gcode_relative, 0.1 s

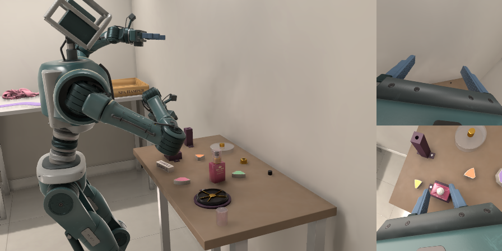R 392 32 111, 41 32 -86, 62 -79 0, 46. L 403 204 501, 91 -40 -7, -40 -91 11, 110. Base. Camera 54 -1486 595, 25 93 -28, 96 -27 -4

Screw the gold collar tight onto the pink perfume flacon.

T1 G91 G1 X1.3 Y-7.1 Z16.3 A-3.1 B0.4 C3.4 S54.3
